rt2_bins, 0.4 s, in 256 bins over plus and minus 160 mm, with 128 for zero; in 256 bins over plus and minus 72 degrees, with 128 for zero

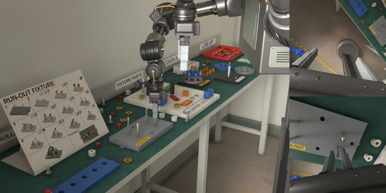R 475 -146 57, 0 0 -100, -8 -100 0, 20. L 400 330 442, 0 0 -100, 0 -100 0, 110. Base. Camera 487 1482 781, 2 -93 -37, -100 -2 0

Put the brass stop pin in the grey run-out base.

0 128 120 168 128 128 129 173 128 128 128 128 128 128 0 128 128 128
